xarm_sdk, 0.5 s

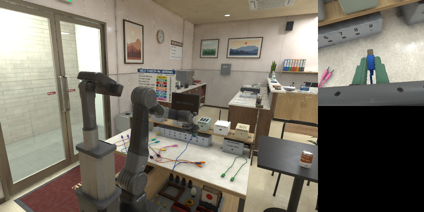R 605 -134 149, 63 -12 -76, -18 -98 0, 14. Base. Camera -555 -516 656, 83 50 -24, 51 -86 2
arm.set_servo_cartesian([604.6, -134.2, 149.2, 179.8, -40.2, -10.0])
arm.set_gripper_position(106)
base.move(0.0, 0.0, 0.0)

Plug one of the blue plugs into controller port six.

arm.set_servo_cartesian([638.0, -29.8, 90.9, 180.1, -39.9, -0.5])
arm.set_gripper_position(0)
base.move(0.2, 0.0, 0.0)
